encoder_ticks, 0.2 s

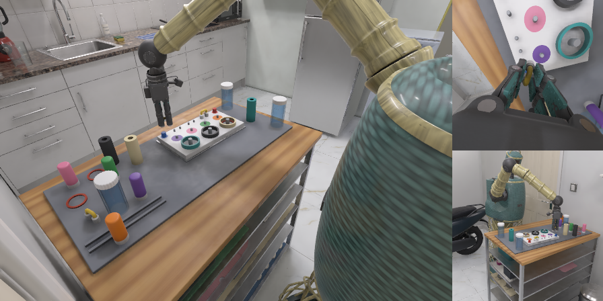R joints 132 15 30 92 -39 -55 -12, 810 -110 110, 0 0 -100, -75 66 0, 17. Torso joints 588. Base. Camera 168 403 546, 47 -65 -60, -82 -57 -2
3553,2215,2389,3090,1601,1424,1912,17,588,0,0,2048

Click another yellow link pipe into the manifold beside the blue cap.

3547,2240,2401,3094,1573,1415,1816,0,588,0,0,2048
